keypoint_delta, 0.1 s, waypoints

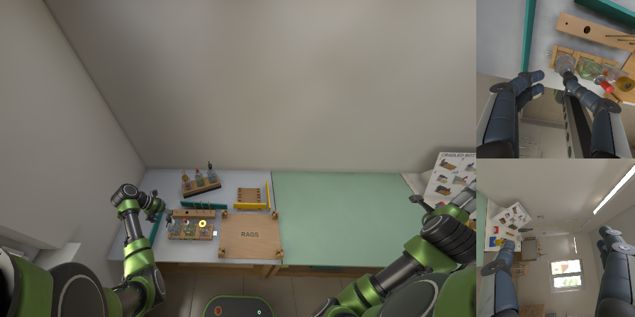R 633 461 264, 81 -4 59, -3 -100 -2, 126, tips 0 -75 146, 12 74 147, -12 74 147. L -367 845 368, 0 100 0, 99 0 14, 34, tips 0 26 145, 12 -25 147, -12 -25 147. Base. Camera 1051, 0 75 66, 100 0 0

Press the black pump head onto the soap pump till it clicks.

R501500499500501500501501502i500500500m500500500 L500523499504500499495499498t500501501i500500500m500500500 B499500500
